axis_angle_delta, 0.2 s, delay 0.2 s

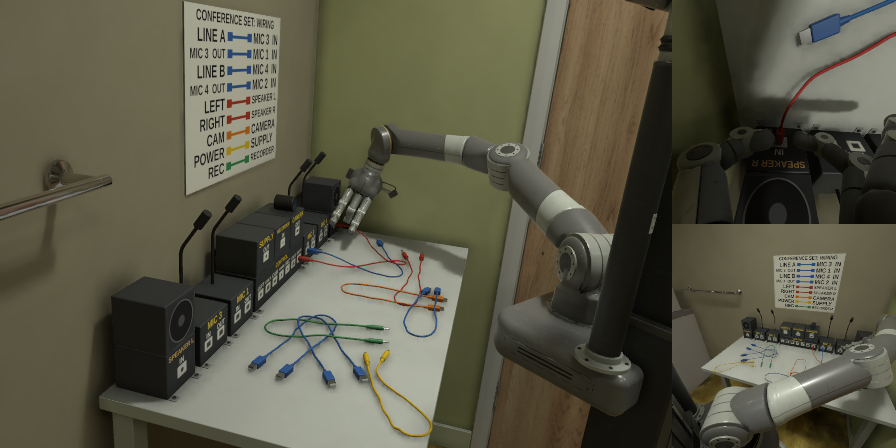R 853 -21 57, 23 24 -94, -64 77 4, 22, tips 0 -24 158, 30 125 157, 0 21 160, -30 124 157. Camera -429 1059 574, 74 -60 -30, -61 -79 7

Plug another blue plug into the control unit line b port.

position: -4.7 2.9 2.6; rotation: -0.06 0.01 1.00 7.0; gripper: 2.1; thumb: 0.0 0.1 0.0; index: 0.0 0.0 0.0; middle: 0.0 0.0 0.0; ring: 0.0 0.0 0.0
